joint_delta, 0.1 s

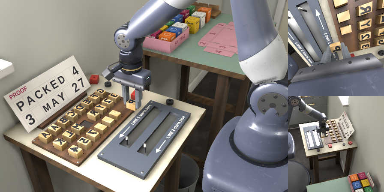R joints -4 32 101 0 46 -86, 452 27 62, 1 0 -100, 100 -1 1, 33. Torso joints 459. Base. Camera 37 655 607, 42 -71 -57, -86 -50 -1

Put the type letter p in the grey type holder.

R546467559497476456492 B500500500
